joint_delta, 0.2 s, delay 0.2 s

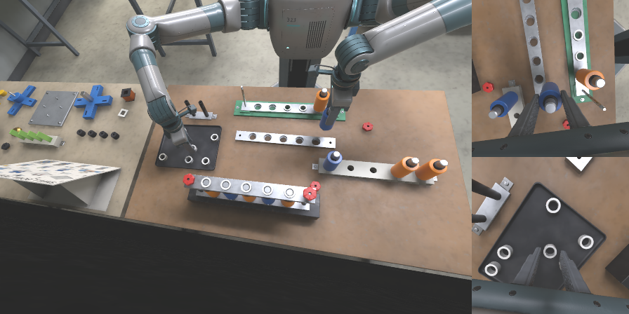R joints 117 55 -118 92 -75 84 -88, 621 -421 46, 0 0 -100, 86 51 0, 43. L joints 135 27 -118 113 -55 73 -19, 502 105 150, 0 0 -100, -100 -1 0, 47. Torso joints 511. Base. Camera 964 -33 844, -36 -21 -91, -17 97 -16

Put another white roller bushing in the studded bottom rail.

R500500500501500500501500 L530411547578538429637490 B500500500
